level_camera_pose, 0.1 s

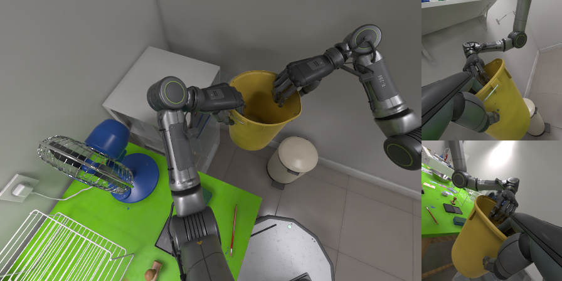R 230 543 391, -33 93 -15, -89 -36 -27, 19, tips 19 38 147, 25 74 149, 5 77 149, -15 77 145, -33 80 130. L 54 527 315, 28 96 6, -89 28 -36, 0, tips 19 -46 148, 27 -62 150, 5 -61 149, -15 -62 146, -32 -72 129. Camera 1542, -4 91 42, 100 4 0
R558636348467593485411464473019t500500500i500500500m500500500r500500500l500500500 L513632329528596506411528464000t500500500i500500500m500500500r500500500l500500500

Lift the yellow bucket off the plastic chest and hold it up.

R558636348466593485411464473022t499498501m500498500r500497500l500497500 Lt496467484i496519491m500505497r501508496
